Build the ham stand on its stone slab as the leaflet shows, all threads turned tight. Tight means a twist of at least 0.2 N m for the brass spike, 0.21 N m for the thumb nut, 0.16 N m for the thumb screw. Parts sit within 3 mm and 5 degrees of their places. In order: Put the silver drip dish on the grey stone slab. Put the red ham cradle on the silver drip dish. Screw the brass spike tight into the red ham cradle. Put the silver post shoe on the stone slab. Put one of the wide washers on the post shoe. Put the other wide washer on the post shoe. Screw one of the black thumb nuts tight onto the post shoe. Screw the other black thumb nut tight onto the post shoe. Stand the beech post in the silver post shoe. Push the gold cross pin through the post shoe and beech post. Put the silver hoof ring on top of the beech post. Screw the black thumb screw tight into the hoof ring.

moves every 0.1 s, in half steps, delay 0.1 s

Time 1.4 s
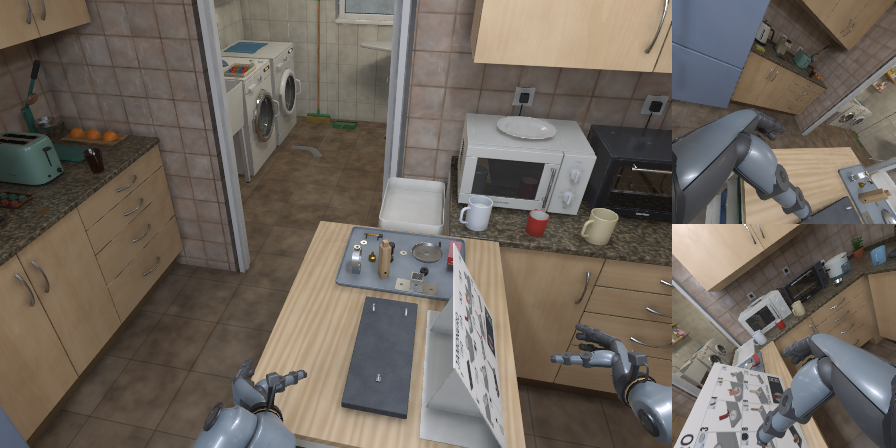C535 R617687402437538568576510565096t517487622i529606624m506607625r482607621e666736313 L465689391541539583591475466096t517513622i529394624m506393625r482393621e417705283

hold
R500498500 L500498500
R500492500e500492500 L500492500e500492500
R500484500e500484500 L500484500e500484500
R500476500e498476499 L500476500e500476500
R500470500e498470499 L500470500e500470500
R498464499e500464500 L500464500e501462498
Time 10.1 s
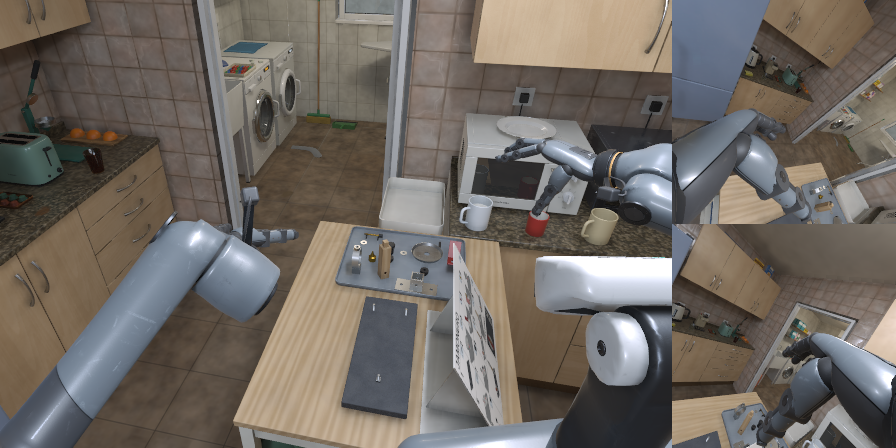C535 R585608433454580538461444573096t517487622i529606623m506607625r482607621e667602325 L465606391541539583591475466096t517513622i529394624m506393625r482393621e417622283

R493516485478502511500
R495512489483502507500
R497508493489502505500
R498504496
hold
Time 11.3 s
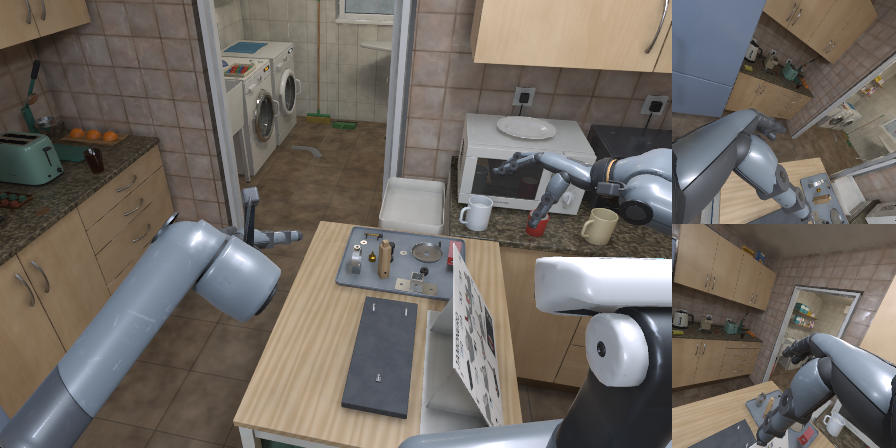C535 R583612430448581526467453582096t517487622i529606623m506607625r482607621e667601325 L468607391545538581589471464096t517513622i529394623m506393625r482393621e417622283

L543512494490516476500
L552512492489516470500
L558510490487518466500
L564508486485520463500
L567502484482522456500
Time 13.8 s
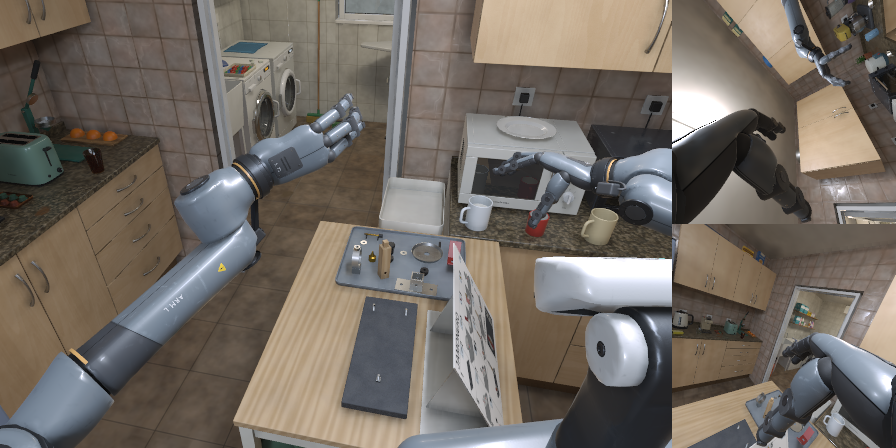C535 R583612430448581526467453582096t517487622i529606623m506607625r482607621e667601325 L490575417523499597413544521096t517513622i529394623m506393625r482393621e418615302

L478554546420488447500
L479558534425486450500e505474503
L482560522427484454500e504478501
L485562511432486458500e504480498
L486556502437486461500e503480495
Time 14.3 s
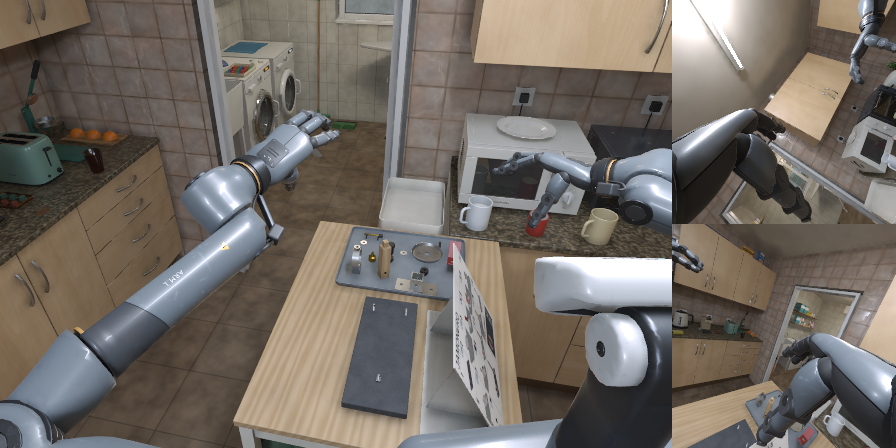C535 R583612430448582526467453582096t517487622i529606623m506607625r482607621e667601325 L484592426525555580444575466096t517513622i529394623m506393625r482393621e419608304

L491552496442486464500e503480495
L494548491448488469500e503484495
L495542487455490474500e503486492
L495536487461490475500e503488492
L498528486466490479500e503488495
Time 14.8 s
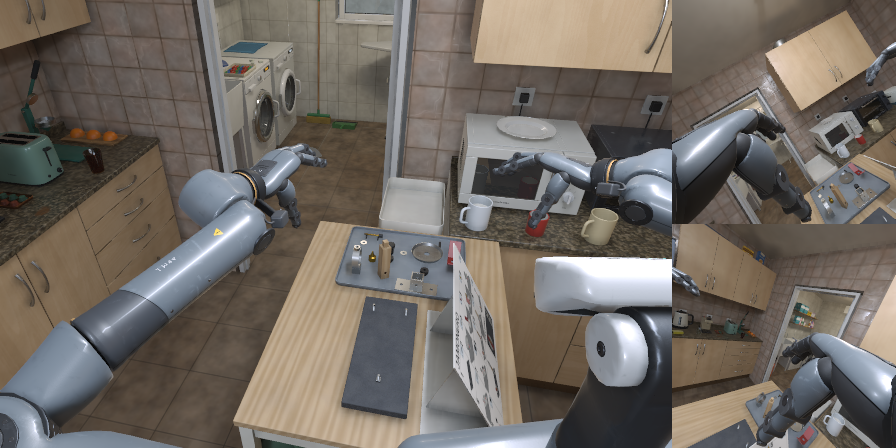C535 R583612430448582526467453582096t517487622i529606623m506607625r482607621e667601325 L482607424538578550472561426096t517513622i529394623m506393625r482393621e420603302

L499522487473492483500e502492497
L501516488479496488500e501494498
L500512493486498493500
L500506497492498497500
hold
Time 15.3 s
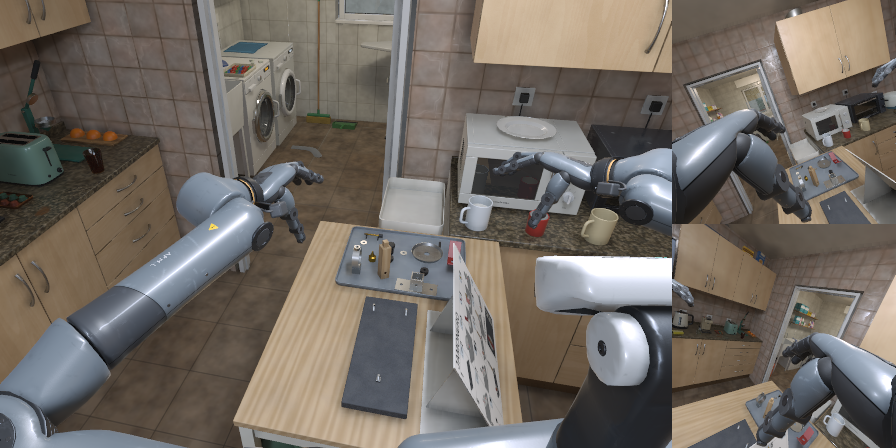C535 R583612430448581526467453582096t517487622i529606623m506607625r482607621e667601325 L483612420546581535483547414096t517513622i529394623m506393625r482393621e420601301

hold
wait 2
Le497510500
Le495520504
Le493530507
L501500498e492538511
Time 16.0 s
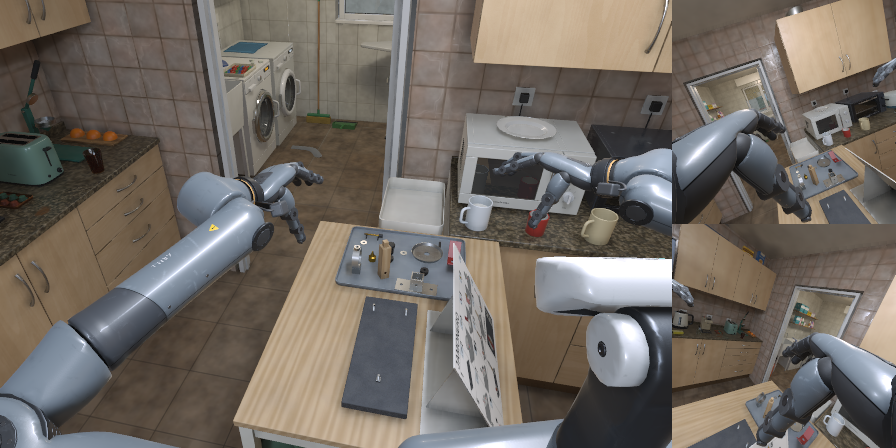C535 R583612430448581526467453582096t517487622i529606623m506607625r482607621e667601325 L483612420546581535483547413096t517513622i529394623m506393625r482393621e420603302

Le491548516
Le491562520
L500498500e496570531
Le499576536
Le505580538
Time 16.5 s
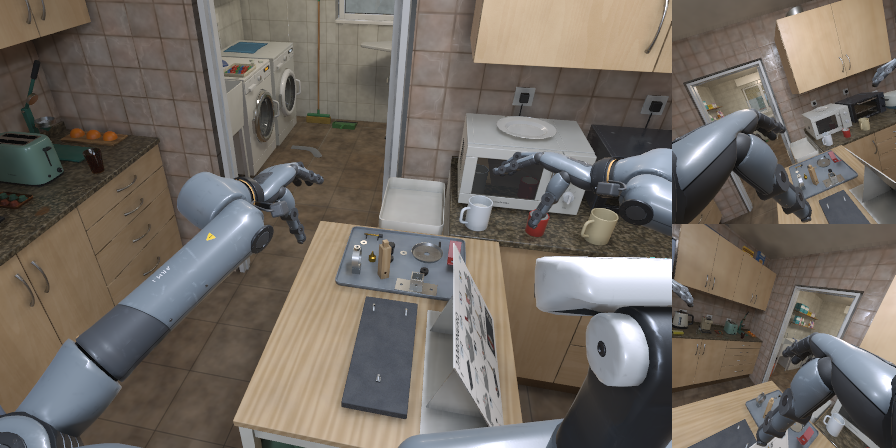C535 R583612430448581526467453582096t517487622i529606623m506607625r482607621e667601325 L483612420546581535483547413096t517513622i529394623m506393625r482393621e418618307

Le511584540
L500500500e520584545
L500498500e527582548
Le535576551
Le544574552
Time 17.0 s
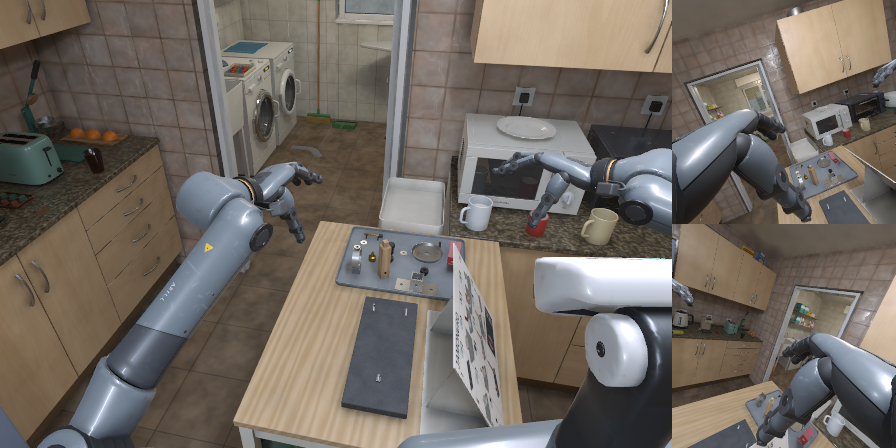C535 R583612430448581526467453582096t517487622i529606623m506607625r482607621e667601325 L482612420546581535483547413096t517513622i529394623m506393625r482393621e422640319

L502498501502500501500e552568555
L500498500e552558548
Le533534530
hold
hold
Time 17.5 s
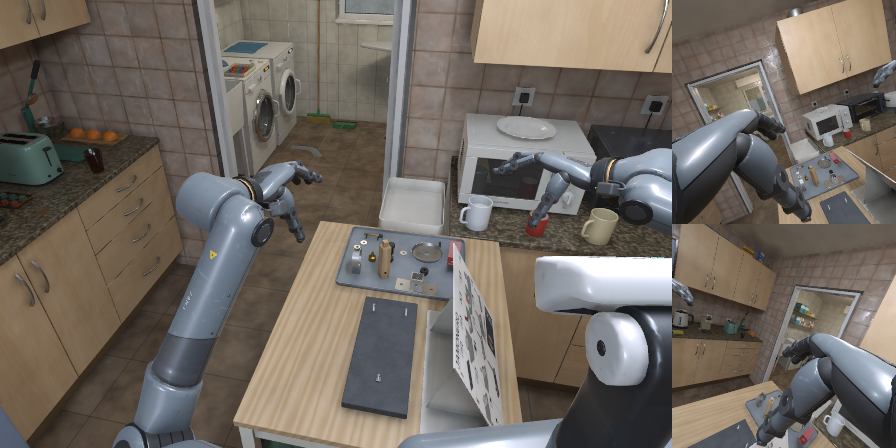C535 R583612430448582526467453582096t517487622i529606623m506607625r482607621e667601325 L483612420546581535483547413096t517513622i529394623m506393625r482393621e434656331

hold
hold
hold
B500500504
B500500510
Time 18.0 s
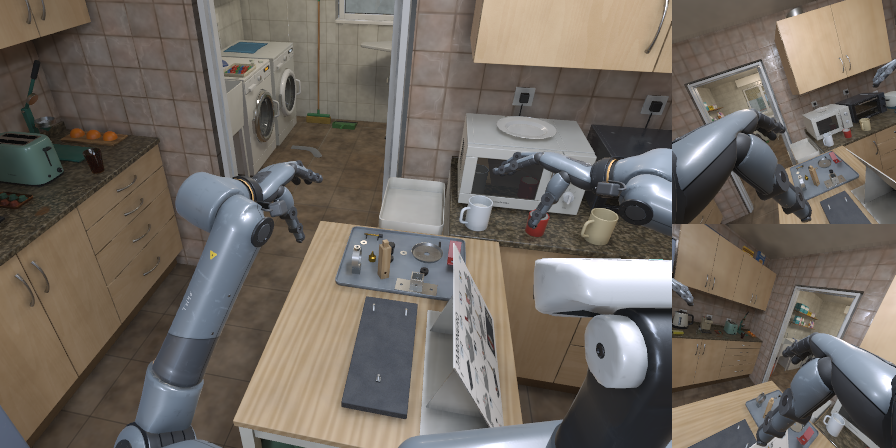C535 R583612430448581526467453582096t517487622i529606623m506607625r482607621e667601325 L482612420546581535483547413096t517513622i529394623m506393625r482393621e434656331

B501500519
B501500526
L496500499 B501500532
R494500501 B501500537
B501500542
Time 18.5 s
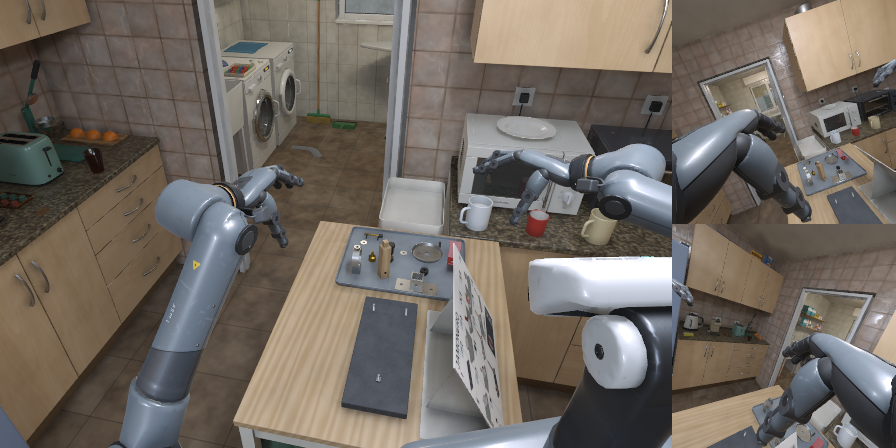C535 R572612432446581522461453579096t517487622i529606623m506607625r482607621e663601334 L473612416543582538489547412096t517513622i529394623m506393625r482393621e431656323

L498500499 B501500547
B501500553
B502500558
B502500564
R496500499500498500500 L497500498 B502500568
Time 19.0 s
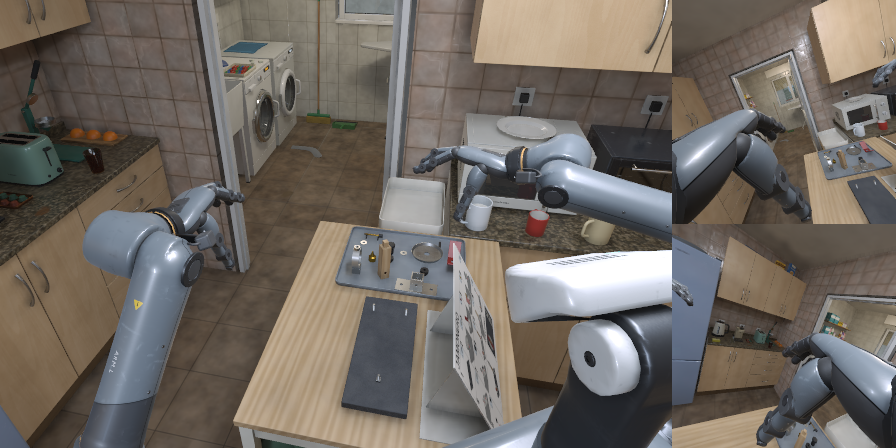C535 R544612435443581512448453571096t517487622i529606623m506607625r482607621e651602355 L449612400536582546505547412096t517513622i529394623m506393625r482393621e425656302

B502500572
B502500575
B502500578
B502500581
B503500584
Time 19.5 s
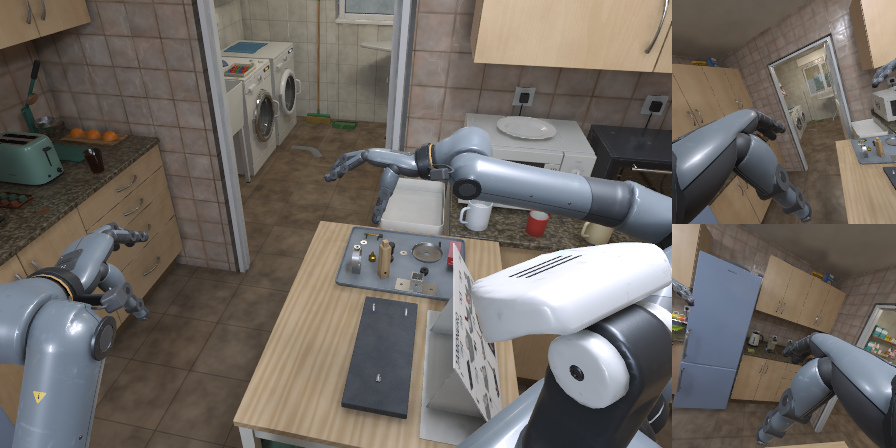C535 R502612430442581496430453554096t517487622i529606623m506607625r482607621e627602382 L420612371522582554529547417096t517513622i529394623m506393625r482393621e423656269

B503500585
L498500499 B502500586
L498500499500498500500 B502500587
B503500587
R502498497 L504498498 B503500586
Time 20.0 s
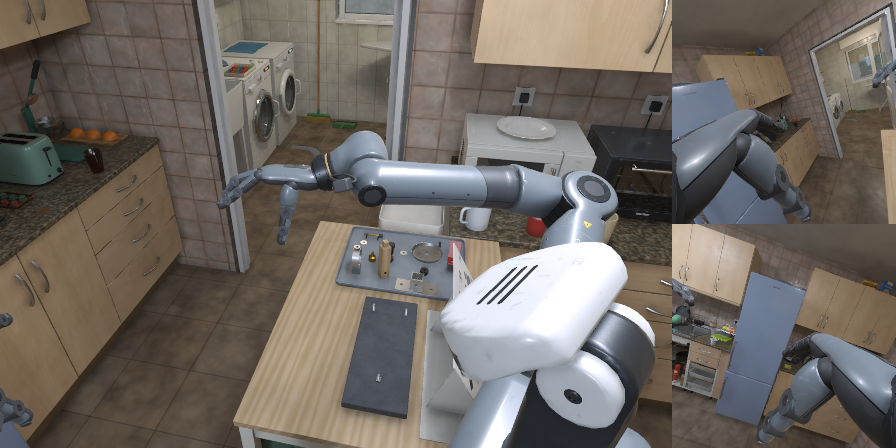C535 R457612410446581478417453529096t517487622i529606623m506607625r482607621e591602403 L398612328504582558554547430096t517513622i529394623m506393625r482393621e433656232

B502500586
B502500584
B502500582
B503500579
B503500576
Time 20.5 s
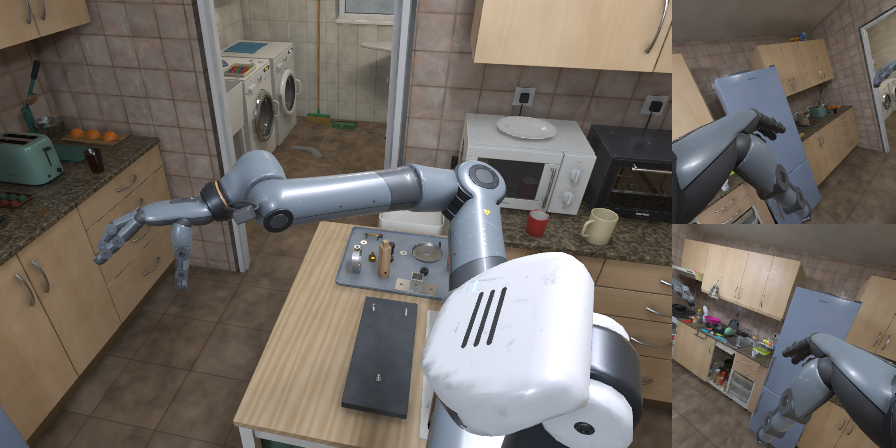C535 R421612376456581462412453502096t517487622i529606623m506607625r482607621e550602412 L390612281486581556573547451096t517513622i529394623m506393625r482393621e453656201

B502500572
B502500569
B502500564
R503498502 B502500559
B501500554
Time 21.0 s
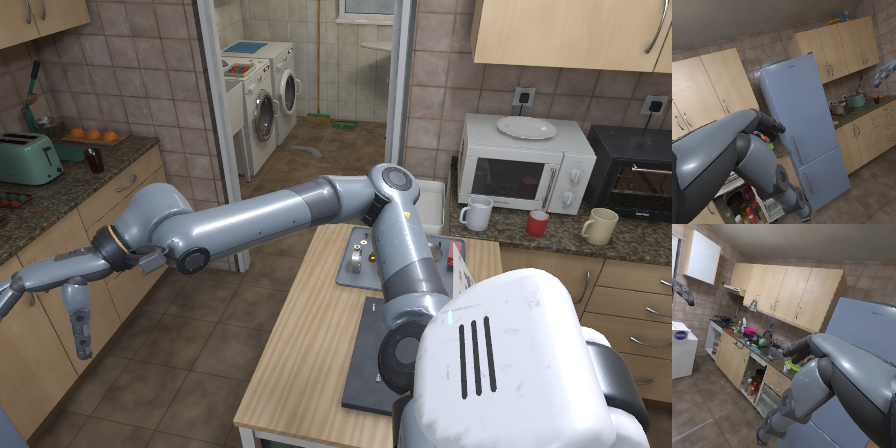C535 R400612341468581452414453478096t517487622i529606623m506607625r482607621e515602410 L396612240471581550584547472096t517513622i529394623m506393625r482393621e477656180

L500500503 B501500548
B501500543
R500500503 B502500537
B501500531
L499500502500502500500 B501500525
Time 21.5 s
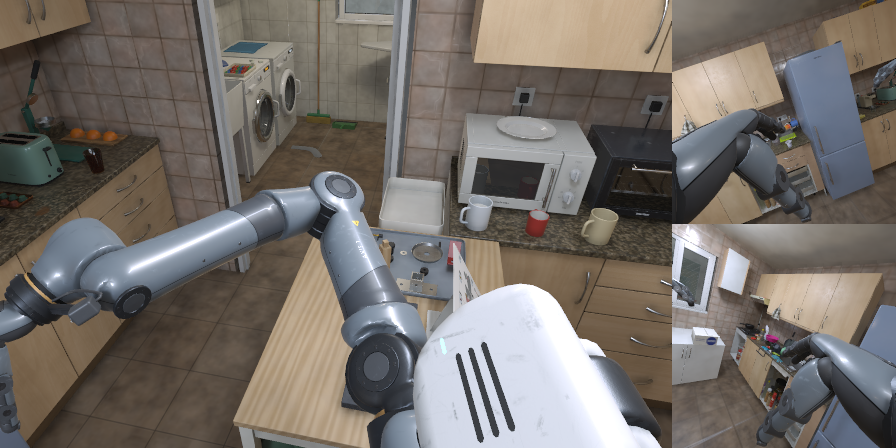C535 R392612315476581447420453463096t517487622i529606623m506607625r482607621e493602403 L405612215463581544587547487096t517513622i529394623m506393625r482393621e496656170

R500500503 B501500518
L500498503 B501500512
R502500504500502500500
L499500504 B501500500
B504500496
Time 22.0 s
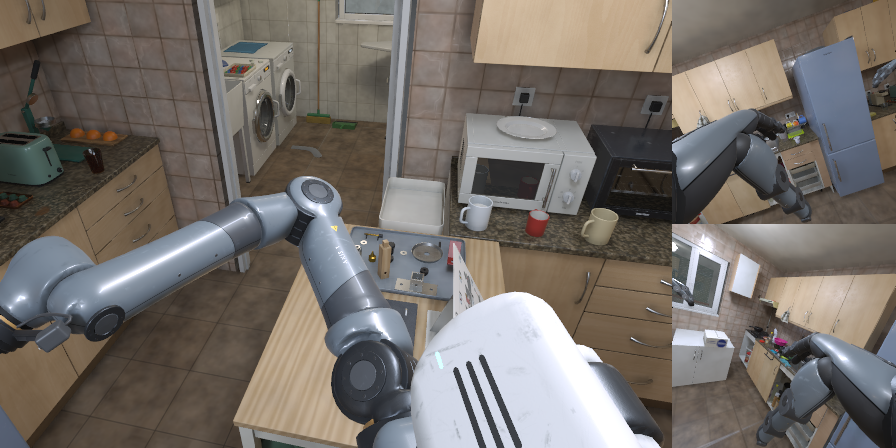C535 R390612306480582446422453459096t517487622i529606623m506607625r482607621e486602400 L409612207460581543588547492096t517513622i529394623m506393625r482393621e503656167

B507500492
B511500488
B515500485
B519500483
B522500481
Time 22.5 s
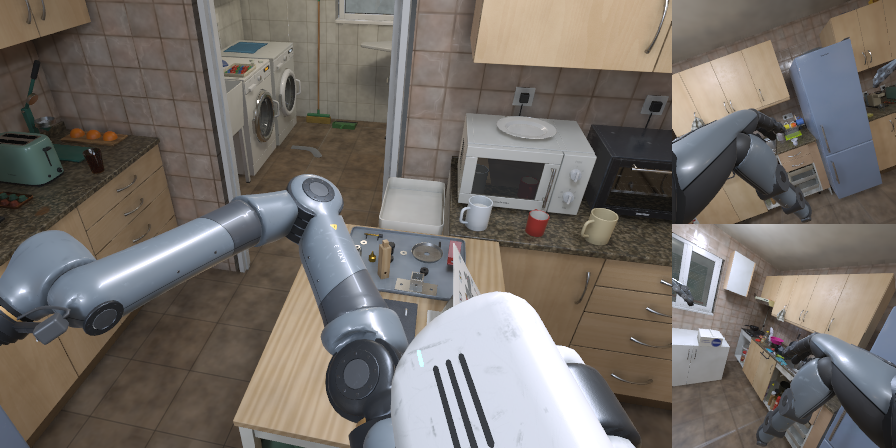C535 R387612310478581447420453462096t517487622i529606623m506607625r482607621e485601400 L403612210462581544587547489096t517513622i529394623m506393625r482393621e495656168

B525500478
R499500502 B528499474
B531499470
L496500502 B534499469
B537499468
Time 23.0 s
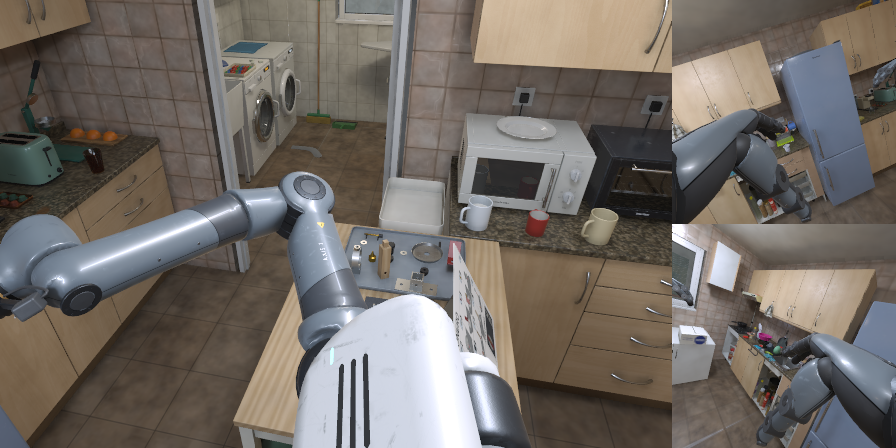C535 R375612322473582449417453469096t517487622i529606623m506607625r482607621e482601403 L383612221466581547586547481096t517513622i529394623m506393625r482393621e470656171

B541499463
B543498460
B546498457
L499500504 B549498456
B552498455
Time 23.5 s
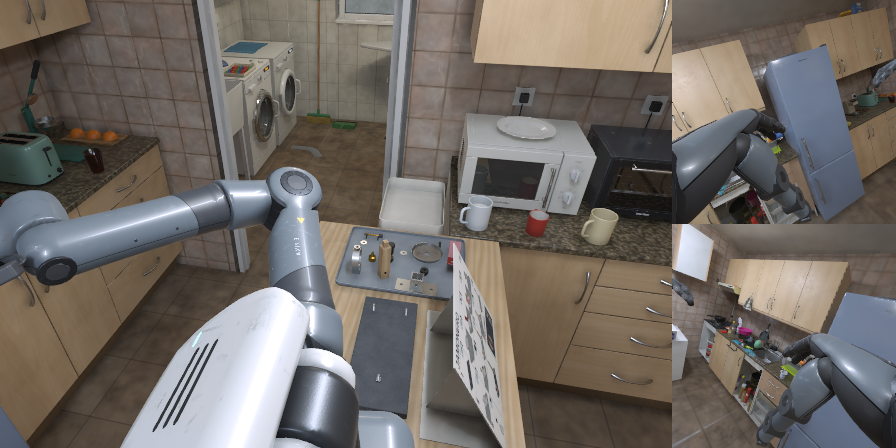C535 R360612342466582453414453481096t517487622i529606623m506607625r482607621e477601408 L352612242473581551583547469096t517513622i529394623m506393625r482393621e432656179

B554498452
B556497448
B558497446
R501500506 B560497445
B562497446
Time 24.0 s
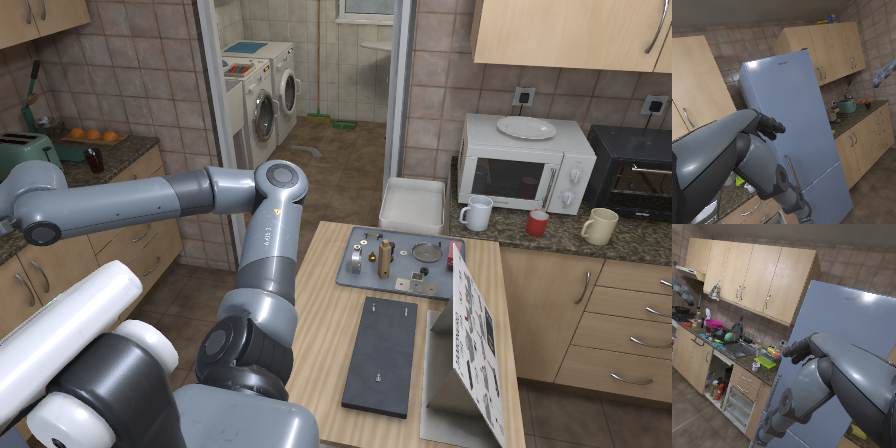C535 R344612372458582461412453498096t517487622i529606623m506607625r482607621e472601414 L318612275483581556575547454096t517513622i529394623m506393625r482393621e385656199

B564496442
B566496440
B567496440
B568496441
B569496438
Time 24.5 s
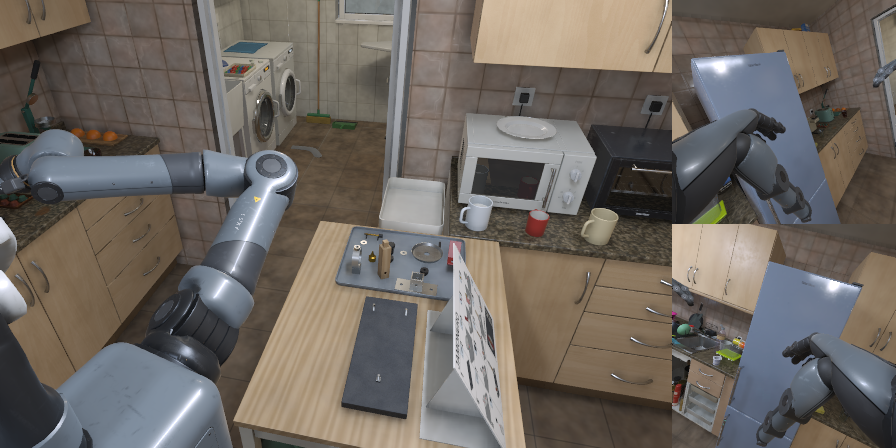C535 R334612411450582471413453517096t517487622i529606623m506607625r482607621e468601424 L287612322496581558563547439096t517513622i529394623m506393625r482393621e335656232

B570495437
B571495436
B571495437
B572495437
B572495436
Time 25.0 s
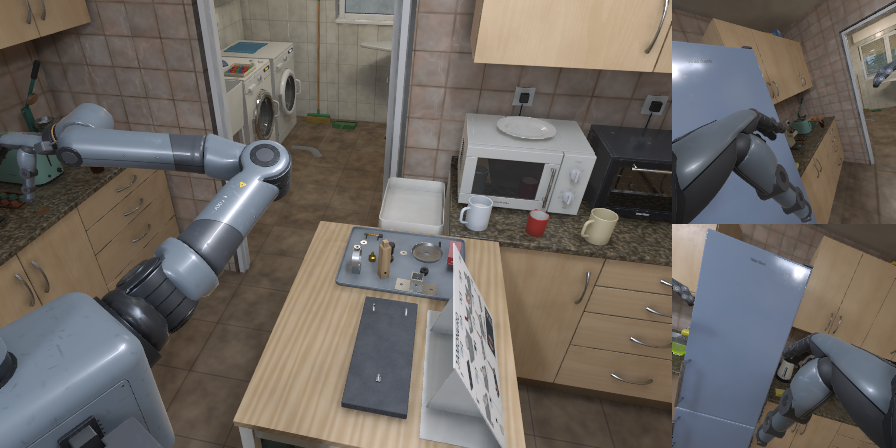C535 R332612455444582484420453538096t517487622i529606623m506607625r482607621e465601434 L265612379510581557546547425096t517513622i529394623m506393625r482393621e290656281

B573495436
B573495436
B572495435
B571495436
B571495437
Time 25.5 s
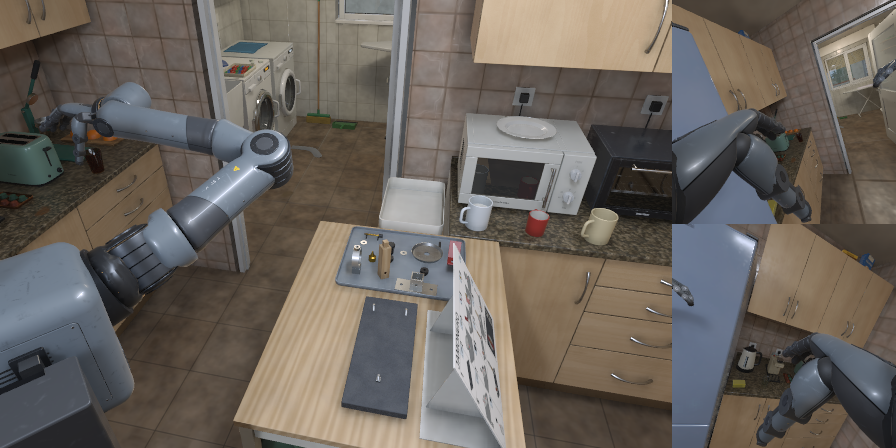C535 R342612499442582498432453556096t517487622i529606623m506607625r482607621e466601446 L258612443524581553526547416096t517513622i529394623m506393625r482393621e258656341

B571495438
B570495439
B568495441
B567496442
B566496444
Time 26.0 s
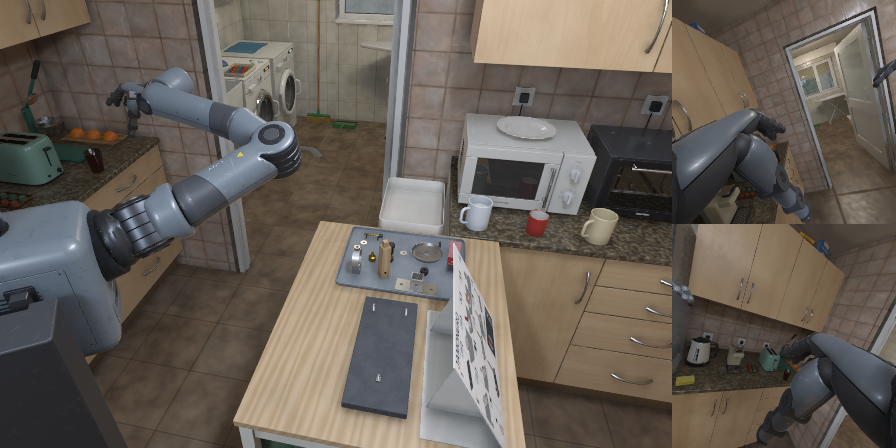C535 R362612538443582512448453571096t517487622i529606623m506607625r482607621e469601457 L267612504536581545505547412096t517513622i529394623m506393625r482393621e242656406

B565496445
B563496446
B561497449
B559497451
B557497452
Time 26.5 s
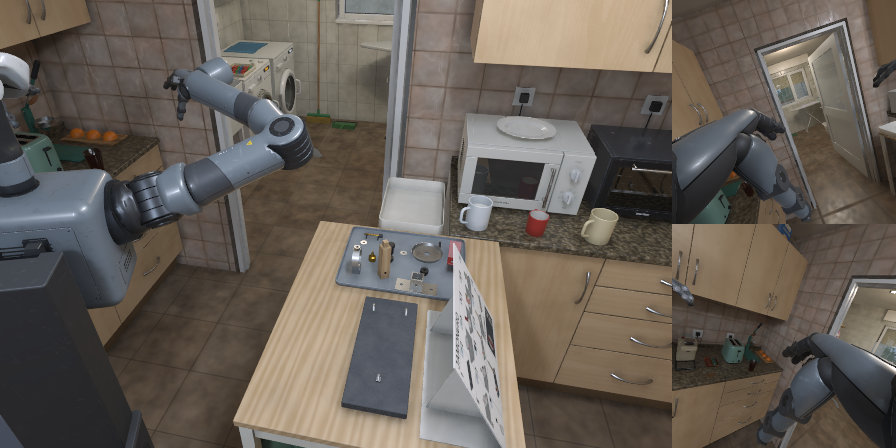C535 R388612569448582524465453581096t517487622i529606623m506607625r482607621e474601466 L288612557545581536485547413096t517513622i529394623m506393625r482393621e241656466

B554497454
B552498458
B550498460
R500500497 B547498461
R498500499 B544499462
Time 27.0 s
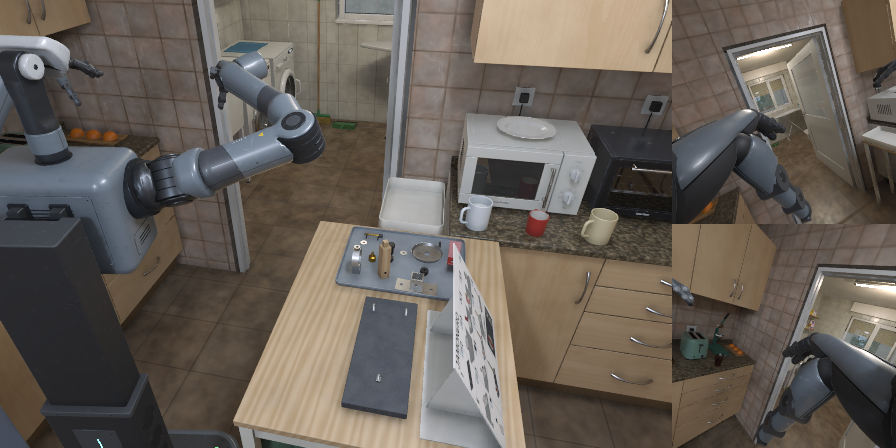C535 R414612590453581534481453586096t517487622i529606623m506607625r482607621e480601472 L314612597551581527469547417096t517513622i529394623m506393625r482393621e251656516

B542499466
B539499468
B536499470
R500498497 B533499473
L498498496 B530500476
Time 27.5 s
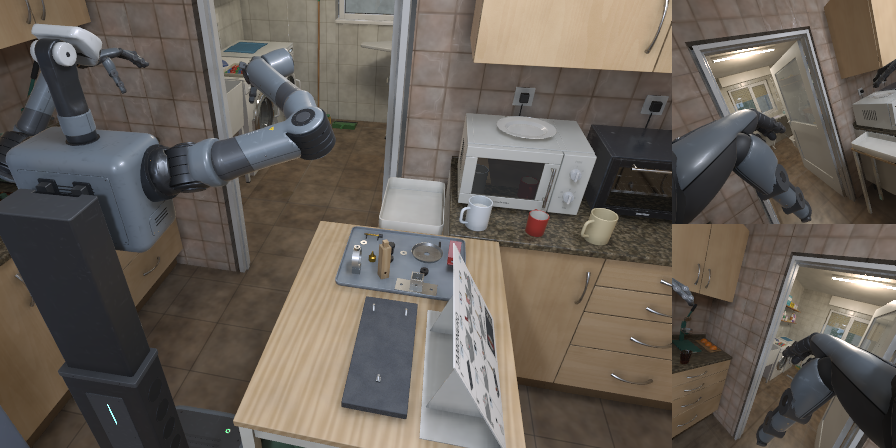C535 R437612602458582540493453588096t517487622i529606623m506607625r482607621e485601477 L338612623555581520458547422096t517513622i529394623m506393625r482393621e265656552

B526500479
B523500481
B520500482
R497498498 B516500485
B513500488
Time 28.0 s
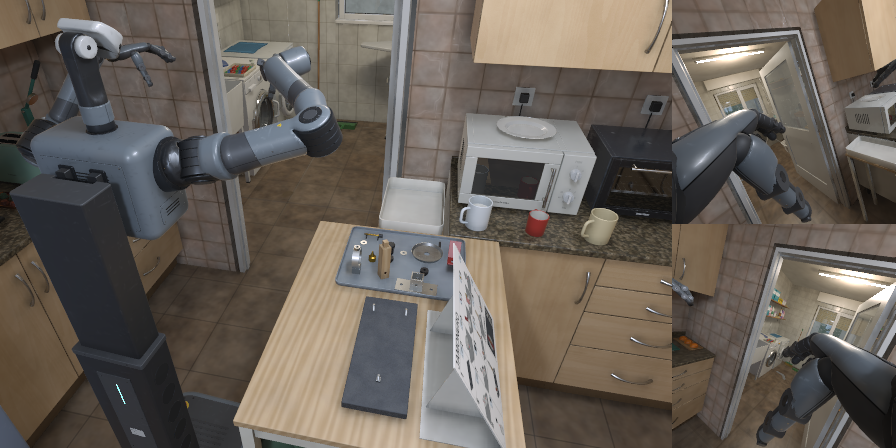C535 R451612609462582543500453588096t517487622i529606623m506607625r482607621e488601480 L354612638556581515452547426096t517513622i529394623m506393625r482393621e275656573

B510500490
L497500498 B506500492
hold
B501500495
R499498494 B501500490
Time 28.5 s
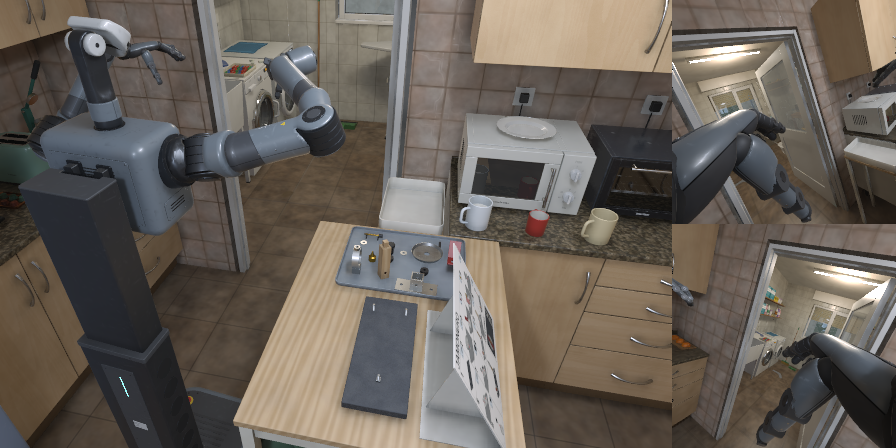C535 R455612611463582544503453588096t517487622i529606623m506607625r482607621e490602481 L360612642556582514450547427096t517513622i529394623m506393625r482393621e279656580

B501500483
B501500476
L506500502 B502500470
R504500498 B503500464
B503500459
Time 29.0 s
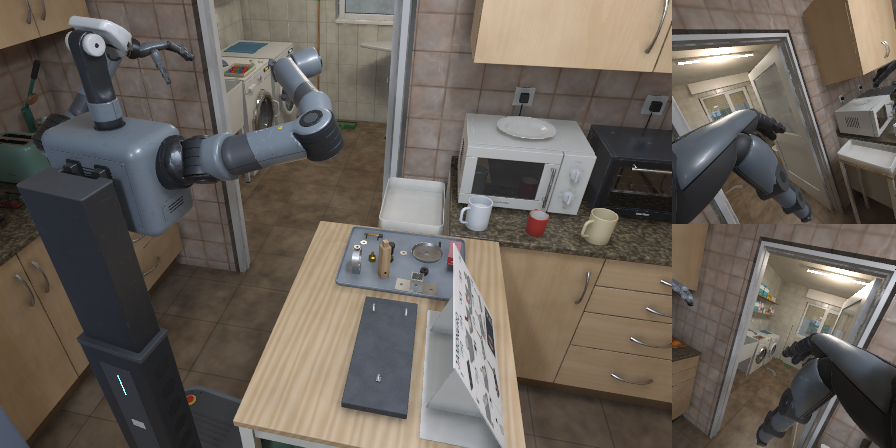C535 R463612605466582547509453588096t517487622i529606623m506607625r482607621e489601473 L369612643557581510445547431096t517513622i529394623m506393625r482393621e285656586

R501500498 B504500454
B504500448
L501500498 B504500443
R501500498 L504500498 B505500438
B505500433
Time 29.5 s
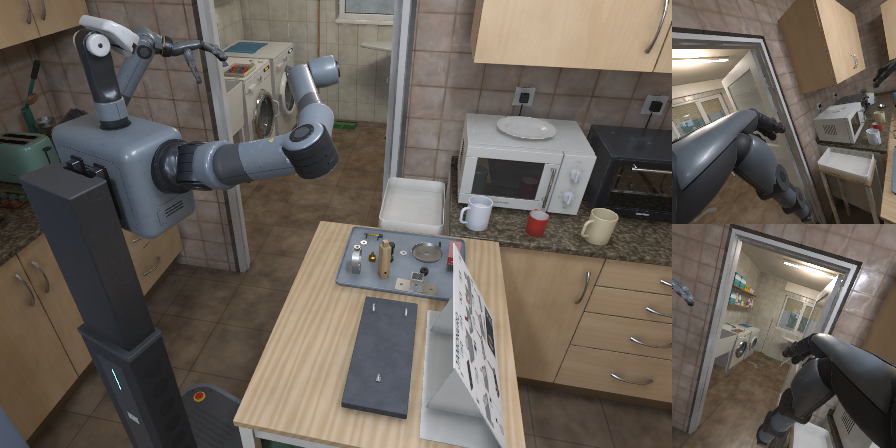C535 R483612586475582552524453585096t517487622i529606623m506607625r482607621e485601452 L398612641558581499433547442096t517513622i529394623m506393625r482393621e305656600

B505500429
R501500498 B506500425
B506500422
B506500419
B506500418
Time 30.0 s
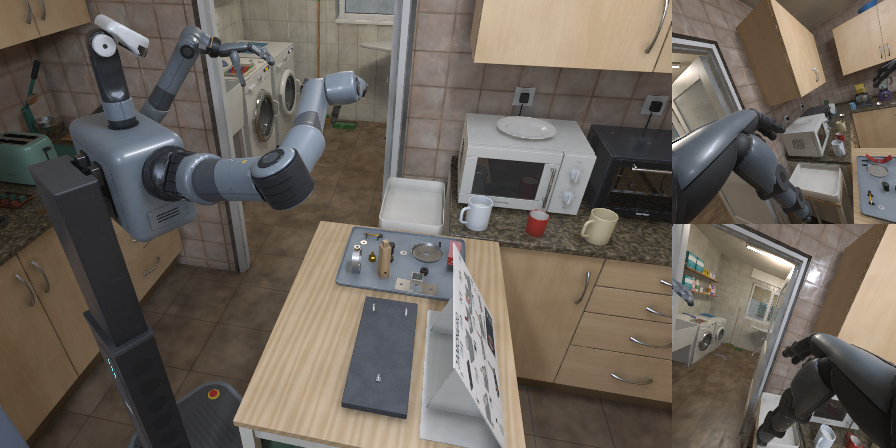C535 R507612553490582557546453575096t517487622i529606623m506607625r482607621e472601423 L439612628556581484420547462096t517513622i529394623m506393625r482393621e338656614

B507499415
R500500497 B507499415
B507499415
B506499415
B506499415
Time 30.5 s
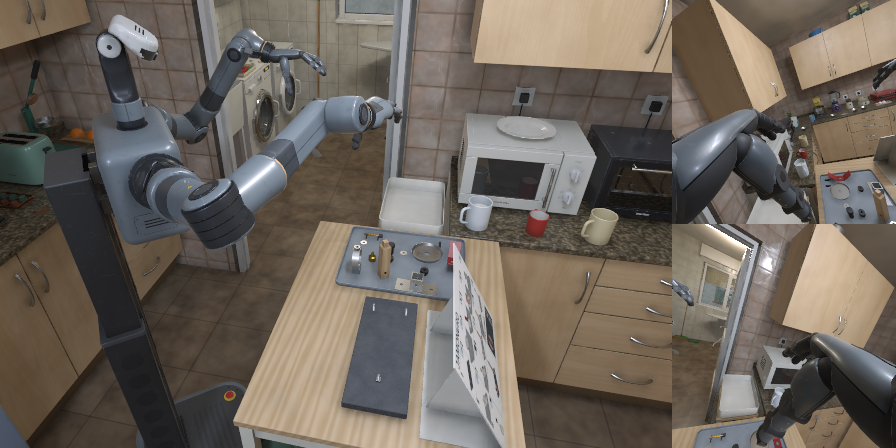C535 R521612508508581557567453557096t517487622i529606623m506607625r482607621e448601395 L481612600548581467412547489096t517513622i529394623m506393625r482393621e380656618

L498498499 B506499416
B506499418
B506499420
B506499424
B506499427
